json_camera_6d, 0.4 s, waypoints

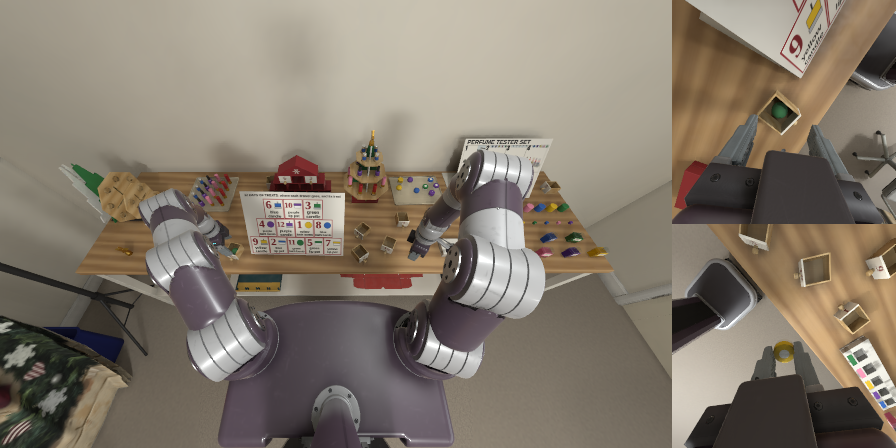R 287 108 825, 0 54 84, 48 -74 48, 28. L -459 89 949, 9 51 85, 29 81 -51, 72. Base. Head 0 57. Camera 942, 0 -54 -84
{"right": {"position": [0.287, 0.108, 0.825], "rotation": [-0.878, -0.403, 0.257, 0.478, -0.738, 0.477], "gripper": 0.028}, "left": {"position": [-0.459, 0.089, 0.949], "rotation": [0.952, -0.294, 0.079, 0.292, 0.807, -0.513], "gripper": 0.072}, "base": [0.000, 0.000, 0.000], "head": [-0.001, 0.994]}

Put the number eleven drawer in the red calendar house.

{"right": {"position": [0.287, 0.108, 0.824], "rotation": [-0.878, -0.403, 0.257, 0.478, -0.738, 0.476], "gripper": 0.000}, "left": {"position": [-0.464, 0.105, 0.938], "rotation": [0.693, -0.682, 0.233, 0.711, 0.593, -0.378], "gripper": 0.072}, "base": [0.000, 0.000, 0.000], "head": [-0.001, 0.994]}
